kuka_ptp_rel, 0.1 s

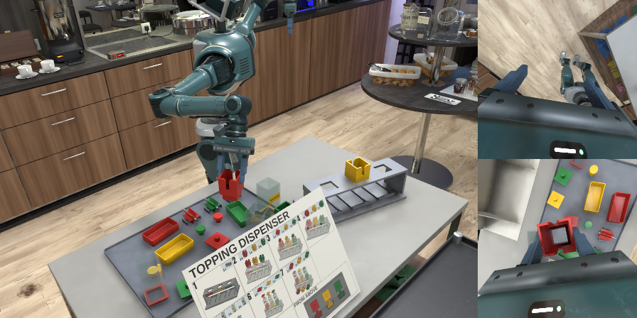R joints 100 115 -91 96 -120 94 77, 199 -730 229, -7 -45 -89, -99 16 0, 55. L joints 157 64 -116 116 -50 110 -128, 300 291 430, 0 0 -100, 0 -100 0, 110. Torso joints 494. Base. Camera 425 -1632 831, -19 84 -50, 98 18 -6

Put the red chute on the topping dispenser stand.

R: PTP_REL {A1 -0.48, A2 -2.91, A3 1.05, A4 0.57, A5 0.68, A6 1.32, A7 0.97}
R: GRIP(50.6)
L: PTP_REL {A1 -0.02, A2 -0.06, A3 0.00, A4 -0.03, A5 0.02, A6 -0.02, A7 0.01}
